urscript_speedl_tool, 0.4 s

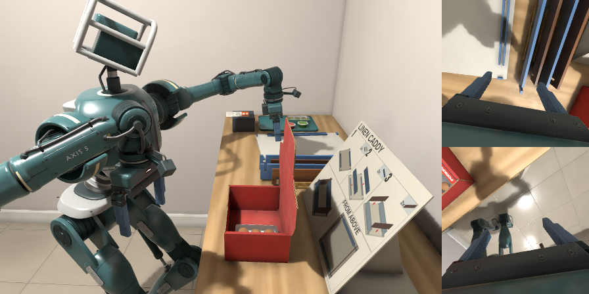R -168 401 578, 0 100 1, -41 0 -91, 110. L 200 442 1141, 14 99 0, -9 1 -100, 95. Base. Camera 587, -1 40 92, 100 2 0

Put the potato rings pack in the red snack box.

speedl(in_tool([0.000, 0.000, 0.000, 0.00, 0.00, 0.00]), a=5) # right
rq_move(0) # right
speedl(in_tool([0.123, -0.204, 0.041, 0.01, 0.07, 0.01]), a=5) # left
rq_move(34) # left
set_base([0.000, 0.000, 0.000])
